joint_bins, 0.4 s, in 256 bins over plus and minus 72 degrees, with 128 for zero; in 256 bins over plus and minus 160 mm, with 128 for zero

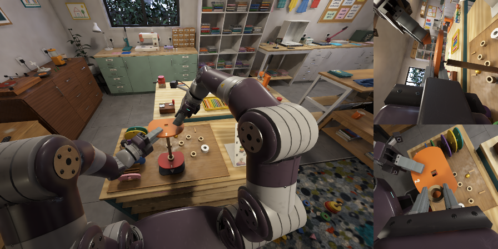R joints -8 3 13 85 -150 -69 -75, 444 -32 415, 13 48 -87, 96 -27 -1, 36. L joints 7 -8 34 133 -54 -77 -73, 425 55 366, 70 -71 -1, -1 0 -100, 13. Torso joints 643. Base. Camera 23 -12 784, 72 -10 -69, -14 -99 0

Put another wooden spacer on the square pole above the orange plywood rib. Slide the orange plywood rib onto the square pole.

128 127 132 132 139 135 120 1 128 133 135 127 132 123 119 0 128 128 128 128
